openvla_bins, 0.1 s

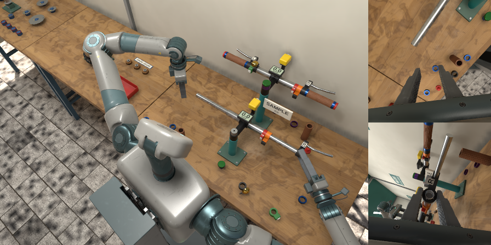R 489 132 1210, -26 -84 47, 20 43 88, 33. L -5 -146 1350, 10 57 82, 10 81 -57, 44. Base. Camera 1279, -9 -57 -82

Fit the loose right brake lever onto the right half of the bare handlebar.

118 122 134 127 129 128 1 128 128 128 128 128 128 87 128 128 128
